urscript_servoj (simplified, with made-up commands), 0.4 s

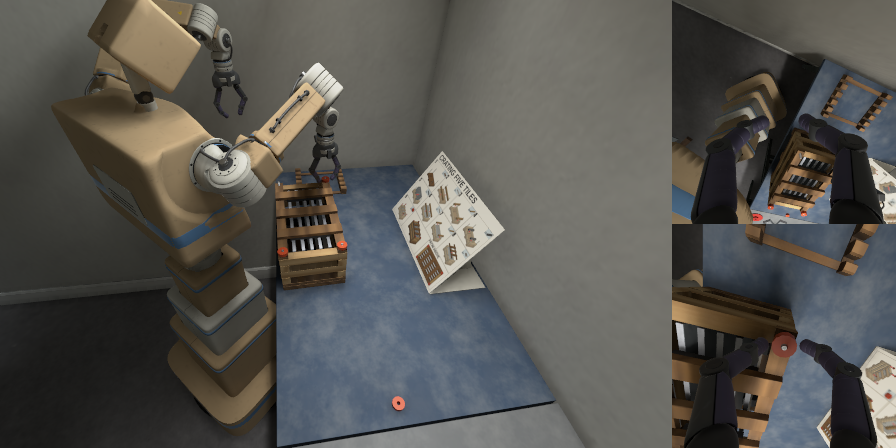R joints 116 2 -137 76 -49 35 -163, 468 -155 173, 0 0 -100, 87 -50 -1, 36, tips 0 -26 146, 0 26 147. L joints 141 20 -121 100 -72 44 -36, 380 209 350, 0 0 -100, 94 -34 0, 34, tips 0 26 146, 0 -25 146. Torso joints 541. Base. Camera -279 -758 821, 59 44 -68, 61 -79 2
right: servoj([2.0210, 0.0341, -2.3966, 1.3323, -0.8539, 0.6033, -2.8511])
right: rq_move(182)
right: set_thumb([0.000, -0.026, 0.146])
right: set_index([0.000, 0.026, 0.147])
left: servoj([2.4653, 0.3485, -2.1163, 1.7381, -1.2511, 0.7697, -0.6343])
left: rq_move(186)
left: set_thumb([0.000, 0.026, 0.146])
left: set_index([0.000, -0.025, 0.146])
set_torso([0.541])
set_base([0.000, 0.000, 0.0000])

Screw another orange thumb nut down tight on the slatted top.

right: servoj([2.0190, 0.0336, -2.3972, 1.3288, -0.8529, 0.6043, -2.8537])
right: rq_move(195)
right: set_thumb([0.000, -0.022, 0.146])
right: set_index([0.000, 0.020, 0.146])
left: set_thumb([0.000, 0.025, 0.145])
set_base([0.000, 0.000, 0.0004])
